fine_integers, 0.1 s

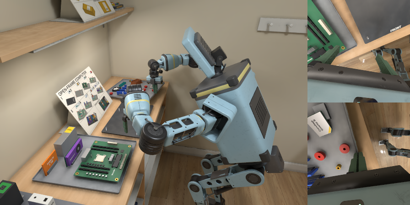R 602 -126 60, -11 0 -99, -98 -16 10, 3. L 431 363 106, -1 0 -100, -34 -94 0, 110. Base. Camera -132 1111 786, 45 -74 -50, -85 -53 2
60185,-12572,6013,23349,-19951,-1259,262,43067,36278,10601,30933,-5365,-132,11000,0,0,0

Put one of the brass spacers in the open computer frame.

60125,-15162,6213,23683,-19532,-1240,0,43060,36283,10580,30941,-5368,-131,11000,1,3,1
